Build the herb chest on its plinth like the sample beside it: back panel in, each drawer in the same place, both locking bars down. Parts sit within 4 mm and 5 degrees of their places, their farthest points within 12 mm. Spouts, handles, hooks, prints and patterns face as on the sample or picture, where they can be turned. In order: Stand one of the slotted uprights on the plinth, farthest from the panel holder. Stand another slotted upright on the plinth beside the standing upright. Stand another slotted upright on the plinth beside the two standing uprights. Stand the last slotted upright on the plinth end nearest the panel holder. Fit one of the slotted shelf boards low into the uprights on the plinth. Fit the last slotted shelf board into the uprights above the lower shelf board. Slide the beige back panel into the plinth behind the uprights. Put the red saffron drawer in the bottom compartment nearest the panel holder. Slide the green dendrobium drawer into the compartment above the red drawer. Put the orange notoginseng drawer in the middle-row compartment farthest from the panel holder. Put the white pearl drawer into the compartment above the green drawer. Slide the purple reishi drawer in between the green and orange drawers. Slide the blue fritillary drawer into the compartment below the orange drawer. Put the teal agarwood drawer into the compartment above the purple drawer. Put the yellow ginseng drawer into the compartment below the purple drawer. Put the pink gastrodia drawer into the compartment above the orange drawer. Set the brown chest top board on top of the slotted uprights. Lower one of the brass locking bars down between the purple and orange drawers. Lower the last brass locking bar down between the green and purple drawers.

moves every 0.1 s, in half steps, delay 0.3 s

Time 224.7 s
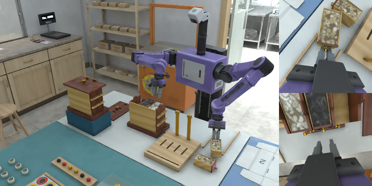C527 R528705649488598484421500561028e495659731 L611742567485583446403499525012e675634597

L493516508498540501500e484488504
L497530506498530501500e496514488
L497540504
L500542500500508500500
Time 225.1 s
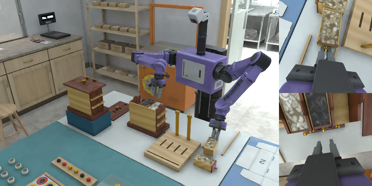C527 R528705649488598484421500561028e495659731 L609742568470582451414499551012e671627599

L500530500
L500514500
hold
hold
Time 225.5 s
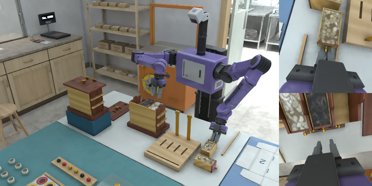C527 R528705649488598484421500561028e495659731 L608749569465582455420499560012e670631597

R500500500
R498498501 L500502500501500502518
R488492511
R471484522500500500540 L502500499
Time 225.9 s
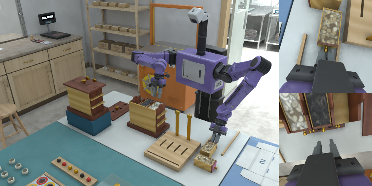C527 R528705649488598484421500561028e495659731 L608750569465582454420499560012e671633596

R446472539500500500540e490502559 L504484500
R423462556500500500540e491502582 L505462502
R408454570500500500527e493502596 L505436504498496496500
R401452579e501494597 L506422508494492489536
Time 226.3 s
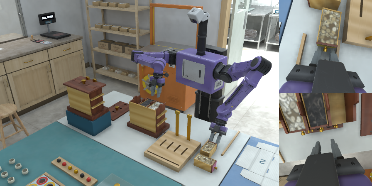C527 R525704651488598484421500561051e495659734 L608750569464582455420499561030e671633596

R401450579e505498592 L509428504490486480500
R400450577e509498588 L512444498487480471500
R403450573e512500575 L517460493486478464500
R405454569e514500570 L520470492486478460500
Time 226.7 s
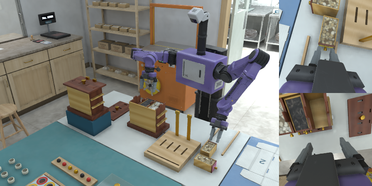C527 R510696662488598483421500561094e494659748 L609740570468582453419502558047e669624601

R420462559 L524476494488480459500
R441472547 L528482497491482457500
R468482526 L529486508500486457500e388482563
L528490519513490460500
